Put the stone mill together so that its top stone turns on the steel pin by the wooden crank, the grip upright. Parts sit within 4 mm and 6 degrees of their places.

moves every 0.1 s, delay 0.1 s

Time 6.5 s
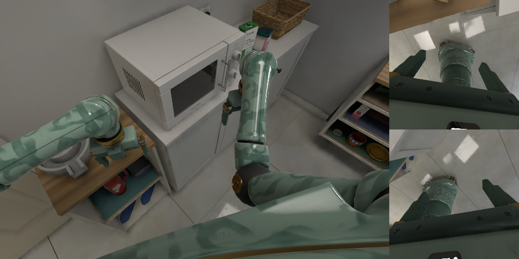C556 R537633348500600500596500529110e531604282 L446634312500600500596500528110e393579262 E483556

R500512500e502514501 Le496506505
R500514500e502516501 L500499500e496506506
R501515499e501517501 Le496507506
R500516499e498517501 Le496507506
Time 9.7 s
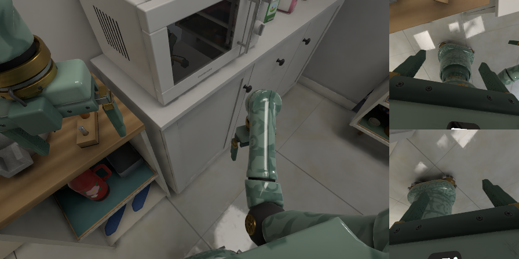C556 R545649322505598482596501528110e536611263 L453568289500600500596500528110e386530266 E483556

R501515498e500512500 L500501499e499502503
R501513498499500500500e500510500 L500501500e499502503
R500510498499500500500e500509500 Le500502502
R500508499e501507500
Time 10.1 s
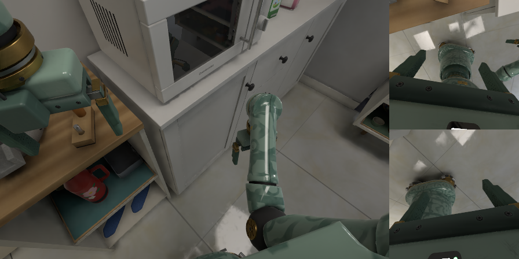C556 R546650319505598480596501528110e537610260 L454562286500600500596500528110e387525265 E483556

R500506499e501505500
R500504499499500500500e501503500 L500501499
Re500502501
hold
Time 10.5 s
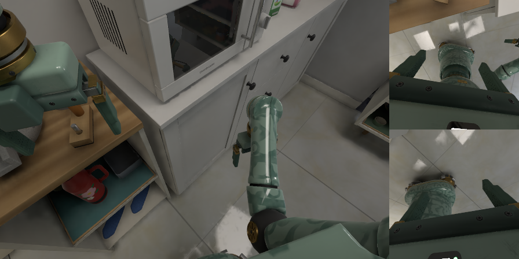C556 R546651318506597478596501529110e537611259 L454560285500600500596500528110e387523264 E483556

hold
hold
E508496
E531484
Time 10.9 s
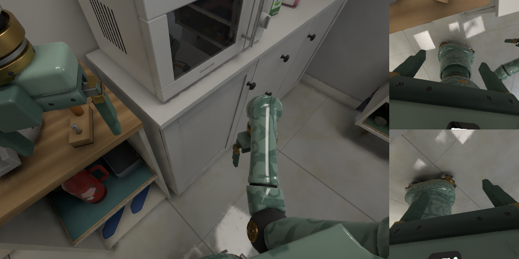C556 R546651317506597478596501528110e537610259 L454560285500600500596500528110e387523264 E483556

E564467
E597449
E621437
E631431
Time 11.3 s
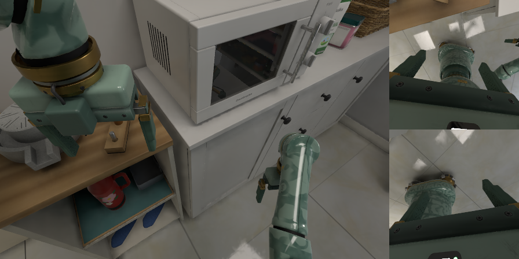C548 R568654299500597477600501502110e543613246 L470563293500600500600500501110e400526291 E499548

E625435
E602447
E566466
hold
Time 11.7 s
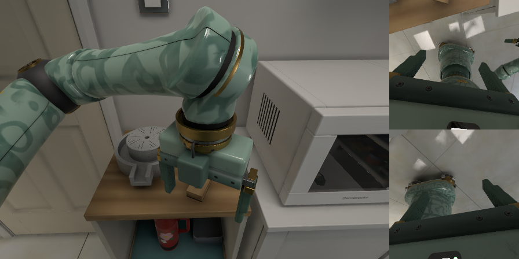C533 R593659254489597480588501453110e545619219 L504568296500600500588500453110e442531328 E528533

hold
hold
hold
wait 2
L500500510501502499460e494500500
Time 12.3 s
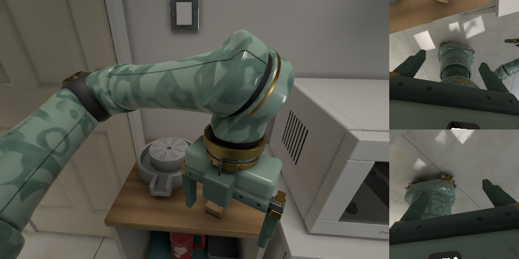C531 R594660247487597481584501446110e544620216 L509569295500600500584500446110e449532332 E532530

L501502521501504499460e488501501
L501504533501505499460
L501506541502507499466
L501508545503508498500
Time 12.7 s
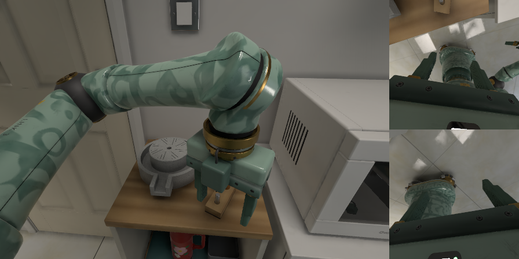C531 R594660247487597481584501446110e544620216 L510570301501600501582500443070e446533332 E532530

L501511544503508498500
L501514542503507498500e491528501
L501517539503507498500
L501518528502506498500
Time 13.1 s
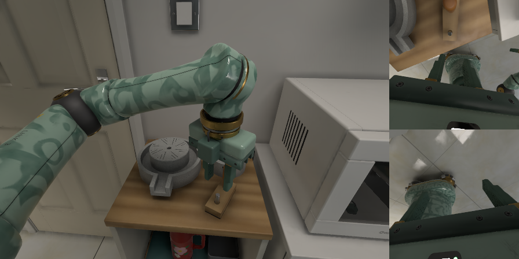C531 R594660247487597481584501446110e545620215 L510575322504600504575500433036e441543333 E532530

L500517517502504499500
L500510507502502499500
hold
hold
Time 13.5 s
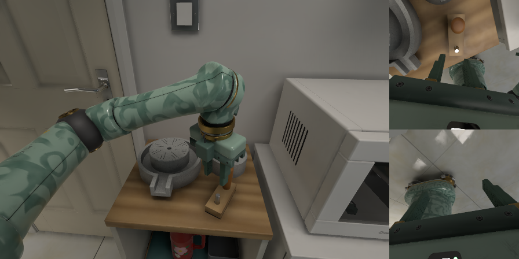C531 R594661247487597481585501447110e545620215 L511581330506600506570500429036e439551333 E532530

L500499500500500500500
hold
hold
hold
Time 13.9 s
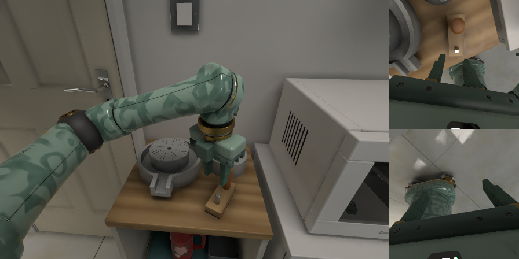C531 R595661247487597481584501446110e545620215 L511582331506600506570500429036e439551333 E532530

hold
L500499499
hold
hold
L500499499
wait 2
Le498495501
Le494483501
Le491472500
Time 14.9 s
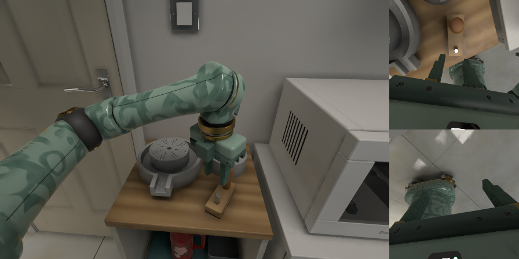C531 R594660247487597481584501446110e545620215 L511581330506600506570500429036e439550333 E532530

Le491467498
Le493467497
L500499499e495468496
Le496465494
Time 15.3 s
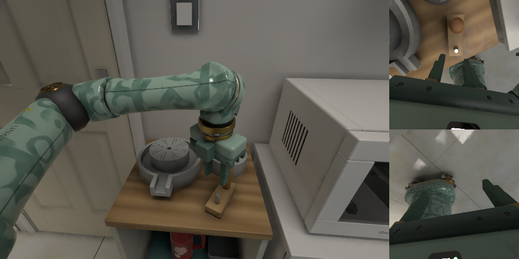C531 R594661247487597481584501447110e545620215 L511581330506600506570500429036e436538333 E532530

Le497463492
Le499464491
Re498500501 Le501465489
L500500499e503464487
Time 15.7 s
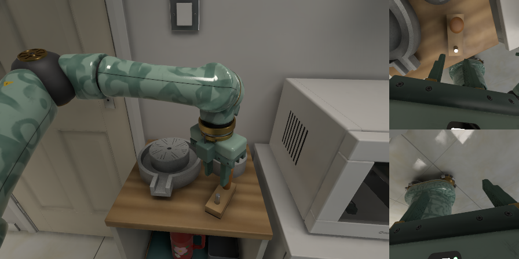C531 R595661247487597481584501447110e545620215 L511581330506600506570500429036e435523330 E532530

Le506464485
Le507468485
hold
L499499500
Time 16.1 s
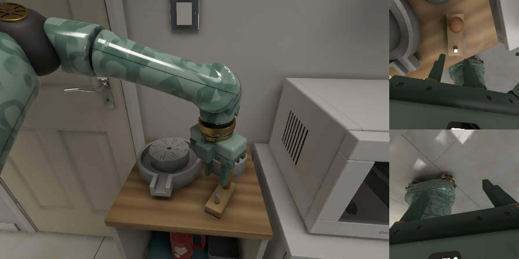C531 R594660247487597481584501446110e544620216 L511581330506600506570500428036e437508324 E532530

hold
hold
hold
L502512500e501510506
L504524500e505518510
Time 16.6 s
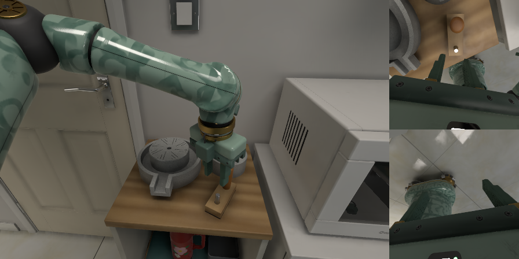C531 R594660247487597481584501446110e544620216 L511581330506600506570500429036e437507323 E532530

L505532500
L504532500
L502528499
L500522499
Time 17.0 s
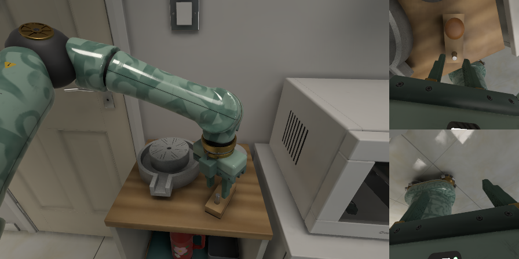C531 R594661247487597481584501446110e544620215 L513593331506600506570500428036e441515327 E532530

L500513499
hold
hold
hold
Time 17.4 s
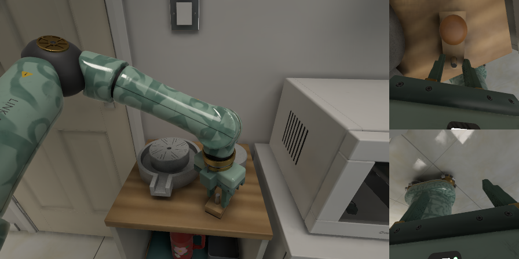C531 R594660247487597481584501446110e545620215 L513600330506600506570500428036e442518328 E532530

L499499500500500500464
hold
hold
hold
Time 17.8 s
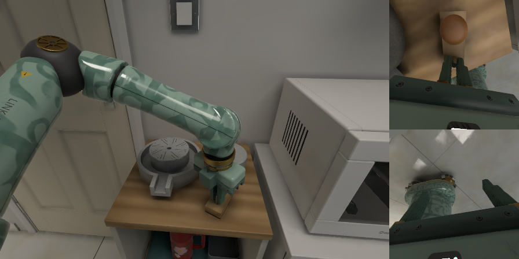C531 R594661247487597481584501446110e545620215 L513600330506600506570500428010e442518328 E532530

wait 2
L500488500
L499475500500501500500
L495466505500504500500
L490463511500508500500
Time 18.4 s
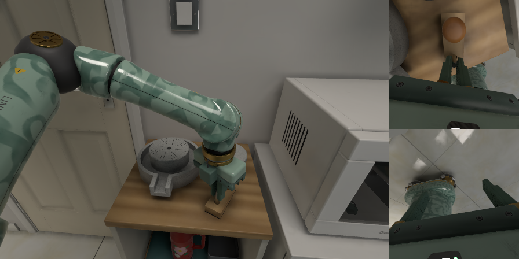C531 R594661247487597481584501446110e544620215 L513595330506600506569500428010e441516327 E532530

L481465521500511500500
L473469529500513501500
L468475535500514501500
L467479538500514501500
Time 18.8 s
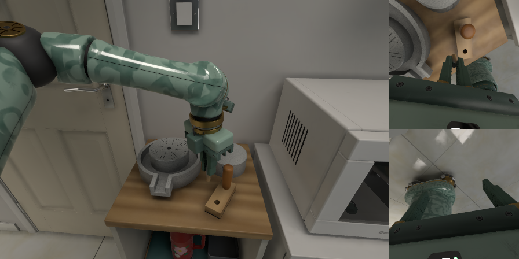C531 R594661247487597481584501446110e544620216 L507582337507600505560500420010e431514325 E532530

L465485539500514501500
L465489539501513501500
L464494539501513501500
L466498538501513501500e488509499
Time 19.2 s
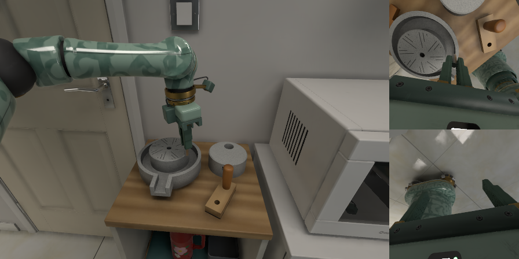C531 R594661247487597481584501446110e545620215 L491573355507600504540500409010e420518324 E532530

L473504530501510500500
L482508520501507500500
L491507509
hold
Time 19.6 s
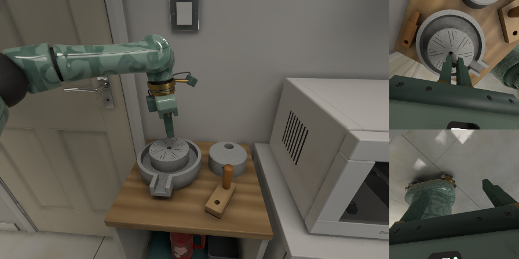C531 R594660247487597481584501446110e544620216 L480575368507600503526501403010e416522324 E532530

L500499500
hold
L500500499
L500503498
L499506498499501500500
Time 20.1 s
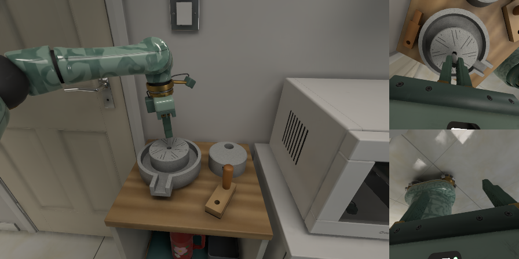C531 R594660247487597481584501446110e544620216 L479575369507600503525501403010e416523324 E532530

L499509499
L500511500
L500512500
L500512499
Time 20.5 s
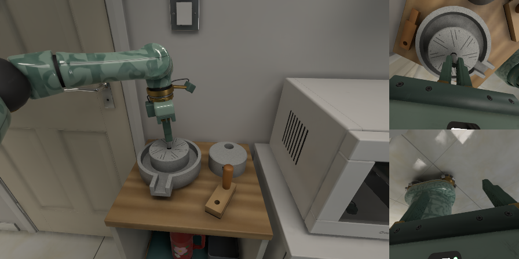C531 R594660247487597481584501446110e544620216 L479579368507600502525500403010e416524325 E532530

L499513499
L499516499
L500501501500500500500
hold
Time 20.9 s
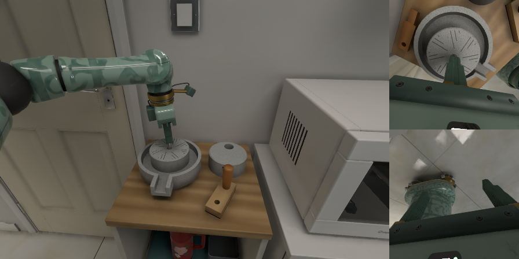C531 R595661247487597482584501447110e545620216 L479581369508600504525502403000e416526326 E532530

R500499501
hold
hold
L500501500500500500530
